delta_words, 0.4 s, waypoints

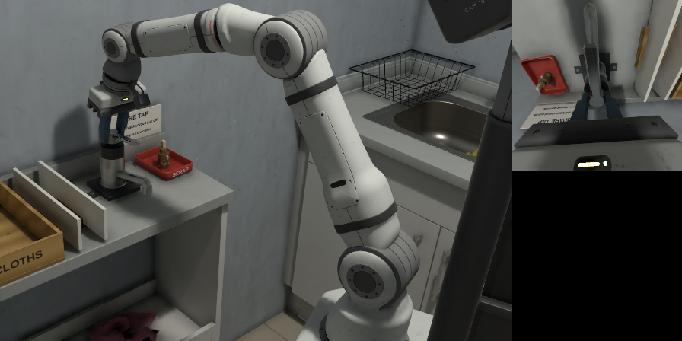R -265 590 1237, -18 97 18, -70 0 -71, 29. Camera 724, 4 47 88, 100 -7 0

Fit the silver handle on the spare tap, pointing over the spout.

R right 1 down 19 tipright 1 close 29
